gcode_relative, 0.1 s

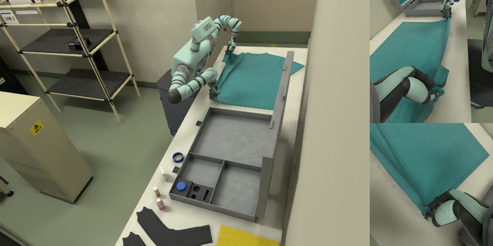R 335 -216 52, -60 -9 -80, 76 26 -60, 0, tips 14 36 103, 18 48 105, 4 46 103. L 246 279 111, -58 -9 -81, -69 58 43, 1, tips 13 -34 103, 18 -49 105, 4 -48 105. Base. Camera 1085 -1440 1173, -47 56 -68, 85 51 -17

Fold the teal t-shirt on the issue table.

T1 G91 G1 X0.0 Y0.3 Z-0.6
T2 G91 G1 X-0.8 Y-1.2 Z0.2 A0.0 B0.0 C0.0 S0.2
